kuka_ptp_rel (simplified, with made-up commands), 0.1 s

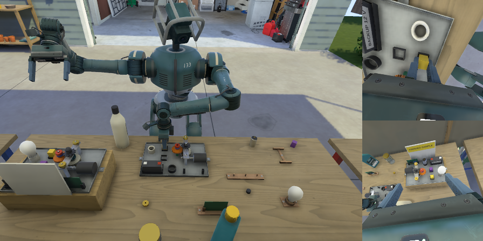R joints 111 85 -61 100 -87 93 -169, 425 -467 408, 72 7 -69, 10 -100 0, 110. L joints 89 7 -99 94 -92 81 -3, 398 -46 36, 0 0 -100, -100 0 0, 21. Torso joints 321. Base. Camera 1108 22 743, -79 1 -61, 0 100 2

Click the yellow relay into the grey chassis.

R: PTP_REL {A1 -0.04, A2 -0.02, A3 -0.03, A4 -0.07, A5 -0.01, A6 -0.05, A7 -0.04}
L: PTP_REL {A1 -0.25, A2 -0.06, A3 -0.19, A4 -0.27, A5 -0.20, A6 -0.20, A7 -0.17}
L: GRIP(12.6)
